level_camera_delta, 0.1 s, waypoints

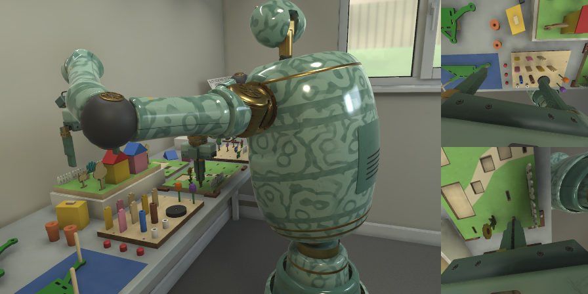R -87 382 1067, 0 100 0, 92 0 -39, 3. L -322 213 791, 0 100 0, 62 0 79, 110. Base. Camera 420, -1 25 97, 100 5 0

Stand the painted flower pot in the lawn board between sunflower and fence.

R500504500500500500497 L500500500500500500500 B500500500
